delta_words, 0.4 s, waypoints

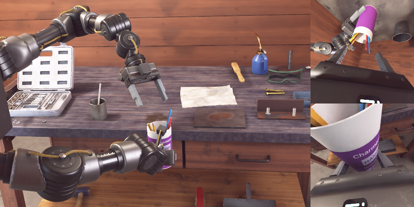R -24 744 1222, 11 50 86, 99 0 -13, 76. L -42 561 1268, 35 71 -61, 82 9 57, 86. Camera 1609, -2 41 91, 100 6 0

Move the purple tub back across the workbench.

R away 1 tipaway 0 close 6 L left 8 down 35 away 39 tipnear 7 cw 11 tipright 6 open 24
